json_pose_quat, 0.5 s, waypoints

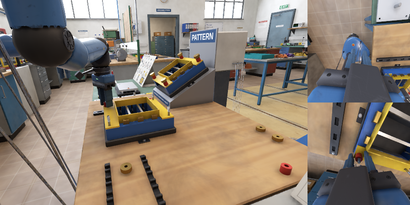R 334 -22 83, 0 0 -100, -9 -100 0, 34. L 335 299 173, 1 0 -100, 64 -77 1, 22. Base. Camera -64 -588 313, 74 58 -34, 60 -80 -4
{"right": {"position": [0.334, -0.022, 0.083], "rotation": [0.001, 0.999, -0.044, 0.000], "gripper": 0.034}, "left": {"position": [0.335, 0.299, 0.173], "rotation": [0.003, 0.940, 0.341, 0.005], "gripper": 0.022}, "base": [0.000, 0.000, 0.000]}

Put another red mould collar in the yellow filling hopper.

{"right": {"position": [0.334, -0.022, 0.095], "rotation": [0.000, 0.999, -0.044, 0.000], "gripper": 0.038}, "left": {"rotation": [0.000, 0.939, 0.345, 0.004]}, "base": [0.000, 0.000, 0.001]}
